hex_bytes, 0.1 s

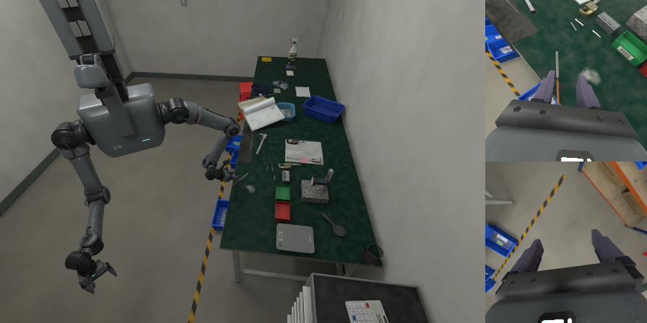R -662 1157 354, 7 99 -7, -72 0 -70, 94. L -76 1237 1060, 64 63 45, 58 0 -82, 43. Base. Camera 1346, -1 72 70, 100 1 0

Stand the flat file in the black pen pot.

8008008008008008000007717E581F8717F87978C4800800800
